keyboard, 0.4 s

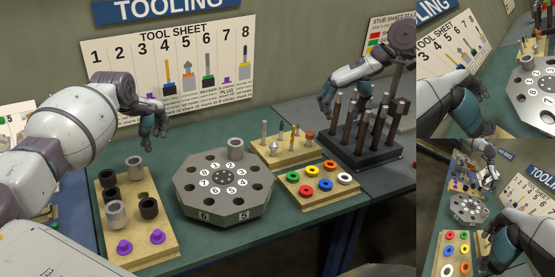R 359 521 854, -1 100 0, -98 -1 20, 45, tips 22 25 153, 34 91 155, 9 91 154. L -181 588 845, -1 100 1, -32 1 -95, 56, tips 21 -20 153, 34 -96 154, 9 -96 154. Base. Camera 766, -2 57 82, 100 4 0

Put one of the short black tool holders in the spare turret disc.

L> a92 f16 s18 x1
